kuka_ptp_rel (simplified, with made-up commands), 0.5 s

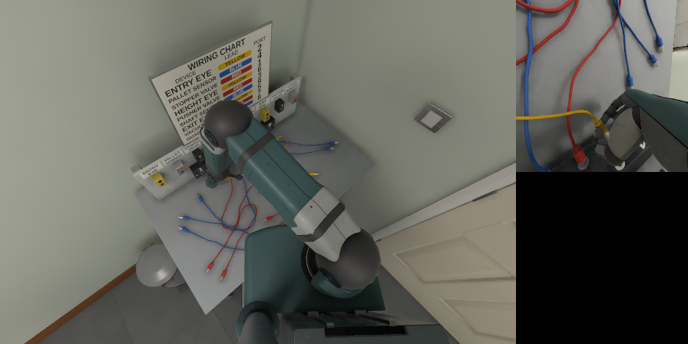R joints -43 66 102 -14 -109, 480 345 49, 78 -5 -63, -49 58 -65, 3, tips 18 33 107, 18 58 108, 7 45 63. Torso joints 859. Camera 4 172 941, 47 -1 -88, -2 -100 0

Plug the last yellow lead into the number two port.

PTP_REL {A1 0.33, A2 1.20, A3 -10.27, A4 20.54, A5 12.18}
GRIP(0.0)
SET_index({index_x 0.0, index_y -0.1, index_z -1.0})
